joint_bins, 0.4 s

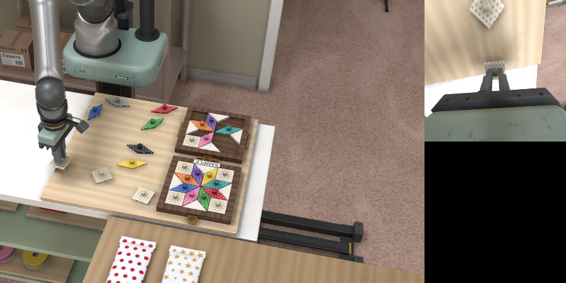R joints 8 40 21 94 -17 49 -63, 594 71 56, 1 1 -100, 99 -12 1, 13. Torso joints 524. Camera 1719 621 1265, -73 -8 -68, -17 98 7

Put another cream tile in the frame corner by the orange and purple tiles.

106 102 121 149 143 129 191 0 128
